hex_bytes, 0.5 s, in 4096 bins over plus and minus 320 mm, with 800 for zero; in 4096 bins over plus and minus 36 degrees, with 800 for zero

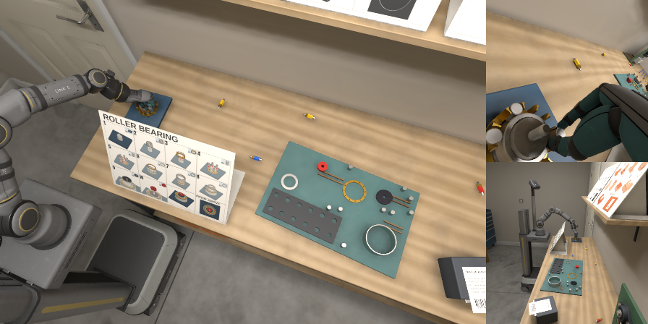R -390 934 589, 2 100 1, 100 -2 5, 6, tips 12 25 105, 13 50 106, 6 37 54. Base. Camera 1871, -5 93 36, 100 5 0

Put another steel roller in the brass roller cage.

79889E6118137EB839CF68047E28017FA8367FA800803819800800800
